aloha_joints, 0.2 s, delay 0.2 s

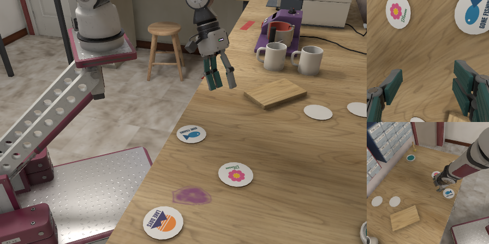R joints 43 31 -14 123 -21 2 -47, 507 -444 170, 14 -41 -90, -22 87 -43, 68. Torso joints 468. Camera 117 -1203 630, 27 77 -58, 94 -34 -2
[0.754, 0.537, -0.239, 2.151, -0.374, 0.038, -0.821, 0.57, 0.468]

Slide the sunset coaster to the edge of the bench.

[0.958, 0.621, -0.313, 2.218, -0.564, -0.384, -0.965, 0.57, 0.468]
